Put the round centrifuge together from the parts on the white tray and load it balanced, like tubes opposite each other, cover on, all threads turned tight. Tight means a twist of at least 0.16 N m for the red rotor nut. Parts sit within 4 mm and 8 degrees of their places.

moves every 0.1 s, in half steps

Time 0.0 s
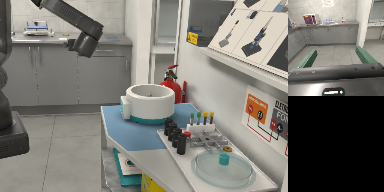C519 R431549572470512595595499530110e386472509

hold
B505498498
R497500500 B517493495
B531487490
R509502502 B542483487
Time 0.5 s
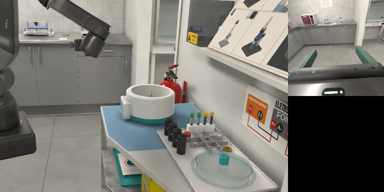C519 R441549571473512595596499528110e393471510

B546482486
B542483487
B531487490
B516494495
hold
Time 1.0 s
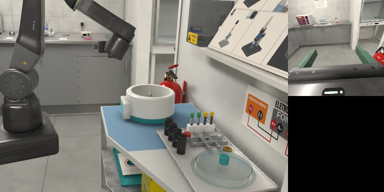C519 R463549571476512596597500525110e413471511

hold
hold
hold
hold
hold
hold
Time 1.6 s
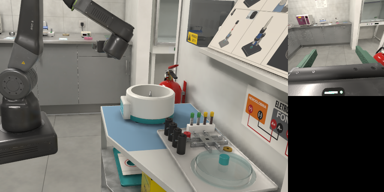C519 R462549571476512596597499525110e413472511

R493510499496496486500
R487522500492490472500
R481532497490482457500
R480540493487476444500
R481544489487472436500
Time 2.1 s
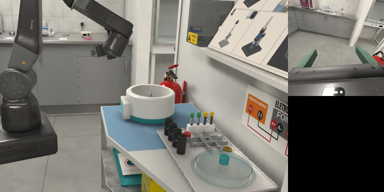C519 R459555571471525592591478534110e411471512

R483544486488468434500
R487542481488464437500
R491540479488460437500
R496536478490458438500
R501530477491456440500
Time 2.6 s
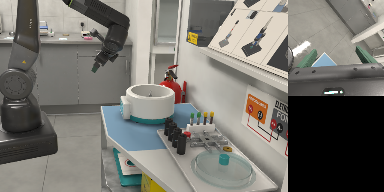C519 R456567565466556575541437566110e407470514

R505526476491454442500
R508524475491452442500
R511522475492448445500
R514518475492446448500
R518512476492446448500
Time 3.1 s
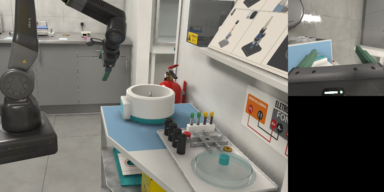C519 R459574558471578555472438573110e403470514

R520508477492446451500
R522504477491444452500
R525502480490442454500
R528498482490440457500
R530494484490440457500
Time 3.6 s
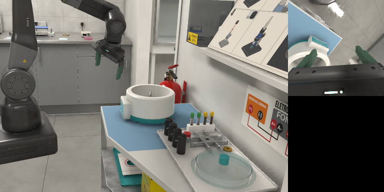C519 R465575553484591537421466550110e399469514

R533490486488440458500
R532486488487438460500
R535482490486438461500
R535480493484438463500
R535476496483436464500
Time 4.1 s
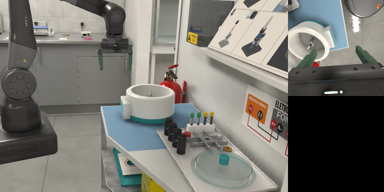C519 R475571550505598520401507490110e395468513

R535474499482436466500
R536470502479438466500
R534466506479438466500
R533462510478436468500
R533460510475436468500
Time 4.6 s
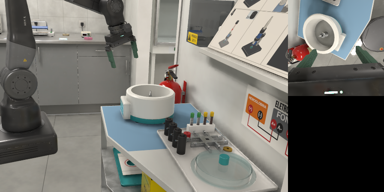C519 R485562551527596510431527433110e391468512

R531460513474438469500
R530458518474440469500
R529452522472440468500
R524452524471440470500
R519456521473448474500
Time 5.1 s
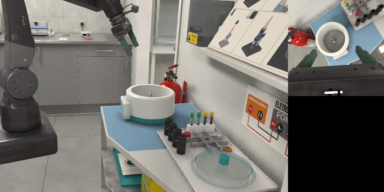C519 R493550556549587508488516402110e388468510

R516464519477458478500
R511472515483470483500
R506480511486478488500
R503488505
hold
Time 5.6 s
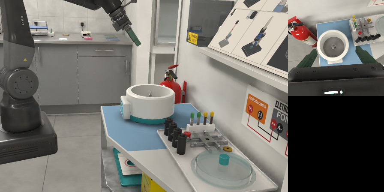C519 R495543560558581509516500401110e387468509

R500500500501500498500
hold
hold
hold
R498508499e500508500
R498524499e500524500
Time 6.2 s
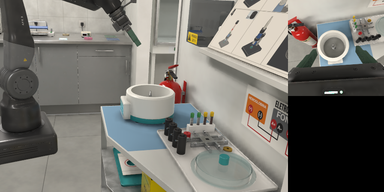C519 R495544560559580509516500401110e387469509

R500538500e502538501
R500548500e503542503
R500550500e503542503
R500546500e502542501
R500540500e500542500
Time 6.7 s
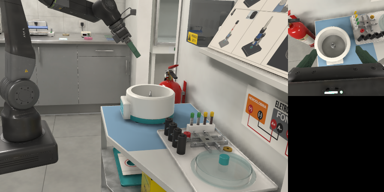C519 R495556560559581509516500401110e387479509

R498538499e500542500
R498538499e500542500
R500534500e498542499
R500520500e497534497
hold
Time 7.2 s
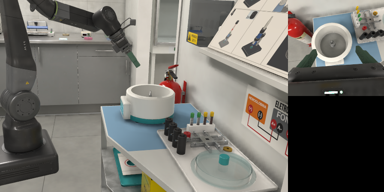C519 R496566560559580509516500401110e387490509

hold
hold
hold
hold
R516492487502508504500
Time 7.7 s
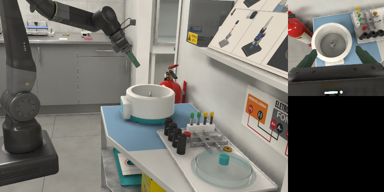C519 R496566559558581509515500401110e387491509

R533488473503516505500
R557500459505526510500
R571518448506534511494
R578534443507540514500
R577540442507542514484
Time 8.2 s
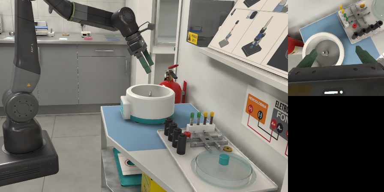C519 R513569547550586498485506401100e399492516

R574542442508544512500
R572544444508544512489
R572546444505544512500
R572548444504546511489
R570550444502546510500
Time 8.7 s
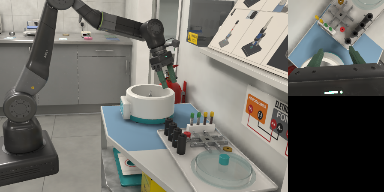C519 R531581533537592486449508415071e424498523

R568550445501544508493
R567552447499544507500
R567552447498544506500
R567554447496542502500
R566556448494540500500
